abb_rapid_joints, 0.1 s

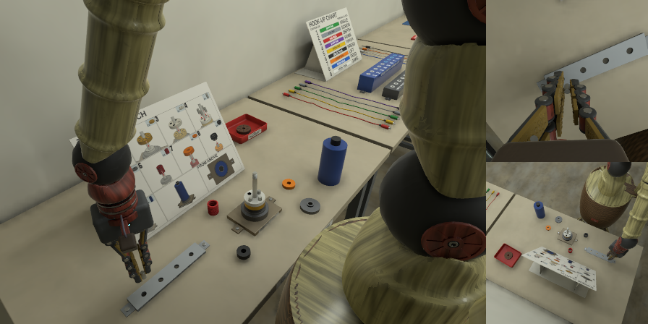R joints -24 10 41 104 0 25 46, 452 190 84, 1 0 -100, -37 -93 -1, 8. Torso joints 258. Base. Camera 31 339 638, 53 -60 -60, -76 -65 -2
MoveAbsJ [-24.2,10.0,40.7,103.6,-0.1,24.8,45.8], vmax, fine, tool0;
g_MoveTo 8.2;
Set_torso [257.6];
Set_base [0.0,0.0,0.0];

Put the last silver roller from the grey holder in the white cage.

MoveAbsJ [-18.9,7.0,39.5,105.7,-0.2,27.5,40.7], vmax, fine, tool0;
g_MoveTo 0.4;
Set_base [0.2,-0.1,0.0];
